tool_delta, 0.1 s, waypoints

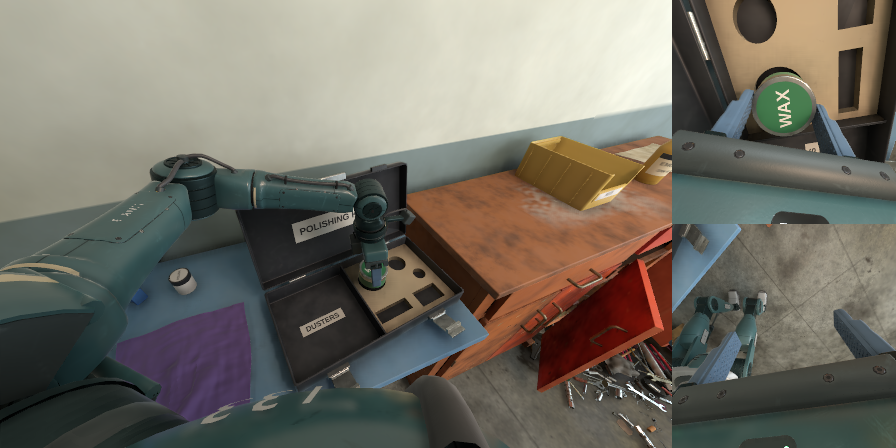R 405 244 91, 0 100 0, 100 0 -9, 110. L 89 467 370, 14 99 1, 9 0 -100, 68. Base. Head 20 41. Camera 536, 0 66 75, 100 0 0

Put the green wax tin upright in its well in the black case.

R501500500500501500500 L499496508500501500494 B500500500 E499500
